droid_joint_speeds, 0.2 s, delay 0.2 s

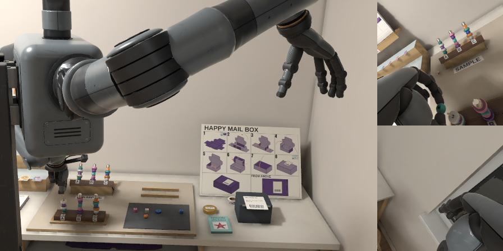R joints 7 106 18 101 -80 75 -162, 497 -346 607, 0 0 -100, 100 0 0, 96, tips 17 -13 122, 29 106 123, 6 107 125, -18 107 121. L joints -61 61 -36 132 -29 -79 149, 97 365 118, 1 -1 -100, -11 -99 0, 4, tips 17 -31 107, 25 -58 109, 6 -45 66, -13 -41 59. Torso joints 832. Base. Camera -92 -1062 782, 40 87 -28, 91 -40 5

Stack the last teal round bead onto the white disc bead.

[0.00, -0.01, 0.01, 0.00, -0.01, 0.01, 0.00, 0.00, 0.000, 0.000, 0.000, 0.000, 0.000, 0.000, 0.000, 0.000, 0.000, 0.000, 0.000, 0.000, 0.10, -0.09, -0.05, -0.15, -0.02, 0.04, -0.01, 0.99, 0.000, 0.000, 0.000, 0.000, 0.000, 0.000, 0.000, 0.000, 0.006, 0.000, 0.000, 0.000, 0.000, 0.000, 0.000, 0.00]
